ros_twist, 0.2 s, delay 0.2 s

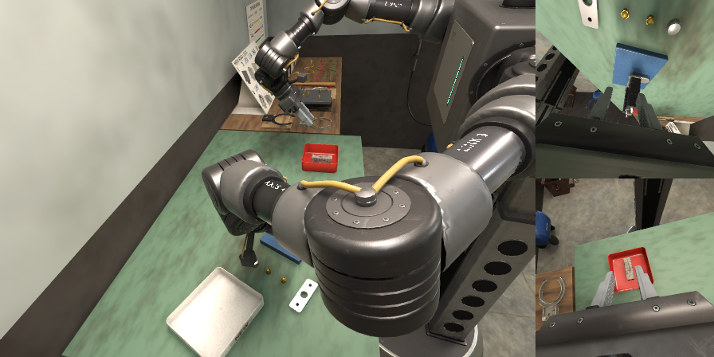R 483 -154 181, -64 -8 -77, -12 99 0, 36. L 441 314 142, -19 -59 -79, 95 -31 0, 42. Camera 299 743 640, 29 -73 -62, -94 -32 -7

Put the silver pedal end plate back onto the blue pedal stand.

right_twist: {linear: {x: 0.000, y: 0.000, z: 0.000}, angular: {x: 0.00, y: 0.00, z: 0.00}}
right_gripper: {position: 0.036}
left_twist: {linear: {x: -0.109, y: 0.131, z: -0.067}, angular: {x: 1.02, y: -0.31, z: -0.03}}
left_gripper: {position: 0.042}
